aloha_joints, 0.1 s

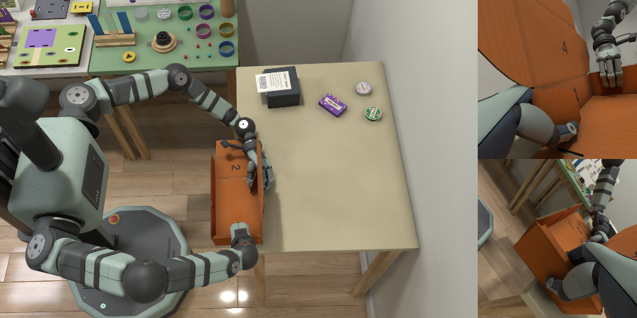R joints 119 22 25 88 -6 -42 -99, 506 -115 832, 1 0 -100, -14 99 0, 4, tips 13 34 102, 17 51 104, 3 51 103, -10 52 101. L joints 79 32 45 63 -49 -33 -41, 563 68 817, -14 -81 -57, -69 49 -53, 27, tips 20 -22 103, 17 -62 105, 4 -62 105, -10 -56 102. Torso joints 657. Base. Camera 576 -541 2155, -5 47 -88, 100 -1 -5
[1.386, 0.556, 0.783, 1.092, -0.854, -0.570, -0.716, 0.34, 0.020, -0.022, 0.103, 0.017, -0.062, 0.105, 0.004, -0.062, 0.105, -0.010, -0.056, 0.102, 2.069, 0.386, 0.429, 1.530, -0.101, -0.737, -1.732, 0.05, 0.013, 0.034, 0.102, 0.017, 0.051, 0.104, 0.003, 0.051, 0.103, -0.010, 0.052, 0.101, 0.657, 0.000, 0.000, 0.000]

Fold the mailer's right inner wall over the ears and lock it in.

[1.371, 0.550, 0.786, 1.078, -0.855, -0.574, -0.722, 0.43, 0.012, -0.014, 0.104, 0.017, -0.060, 0.105, 0.004, -0.062, 0.105, -0.010, -0.056, 0.102, 2.067, 0.382, 0.434, 1.527, -0.103, -0.737, -1.730, 0.00, 0.017, 0.060, 0.088, 0.017, 0.033, 0.097, 0.003, 0.047, 0.102, -0.010, 0.050, 0.100, 0.657, 0.000, 0.000, 0.000]
